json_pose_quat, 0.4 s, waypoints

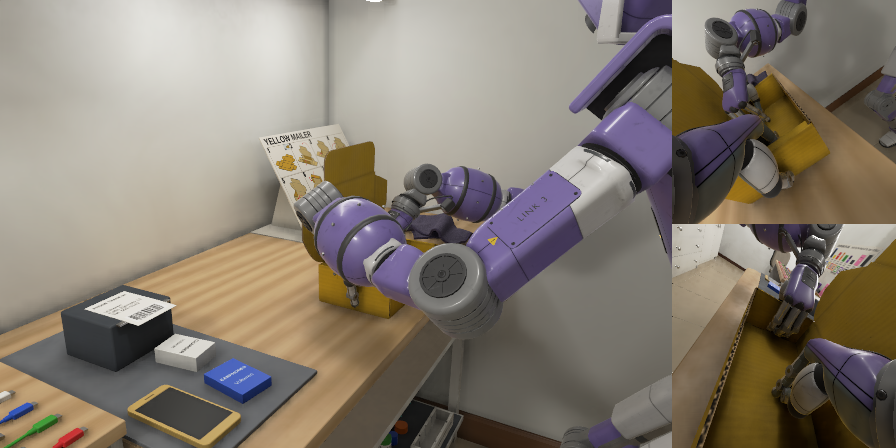R 518 -22 795, 4 6 -100, 39 92 7, 0, tips 13 49 116, 24 43 123, 3 46 123, -12 51 122. L 500 129 804, 0 0 -100, 1 100 0, 12, tips 16 -35 122, 21 -62 124, 5 -63 123, -12 -64 121. Base. Camera 84 930 1214, 48 -83 -28, -87 -50 0
{"right": {"position": [0.518, -0.022, 0.795], "rotation": [0.014, 0.197, 0.980, 0.033], "gripper": 0.000, "thumb": [0.013, 0.049, 0.116], "index": [0.024, 0.043, 0.123], "middle": [0.003, 0.046, 0.123], "ring": [-0.012, 0.051, 0.122]}, "left": {"position": [0.500, 0.129, 0.804], "rotation": [0.001, 0.006, 1.000, 0.002], "gripper": 0.012, "thumb": [0.016, -0.035, 0.122], "index": [0.021, -0.062, 0.124], "middle": [0.005, -0.063, 0.123], "ring": [-0.012, -0.064, 0.121]}, "base": [0.000, 0.000, 0.000]}

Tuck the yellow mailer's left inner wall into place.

{"right": {"position": [0.514, -0.026, 0.781], "rotation": [0.004, 0.198, 0.980, 0.026], "thumb": [0.009, 0.043, 0.119], "index": [0.028, 0.051, 0.125], "middle": [0.001, 0.052, 0.128], "ring": [-0.012, 0.052, 0.122]}, "left": {"position": [0.498, 0.126, 0.799], "rotation": [-0.003, 0.004, 1.000, 0.001], "gripper": 0.000, "thumb": [0.019, -0.068, 0.107], "index": [0.021, -0.043, 0.118], "middle": [0.005, -0.054, 0.121], "ring": [-0.012, -0.059, 0.120]}}
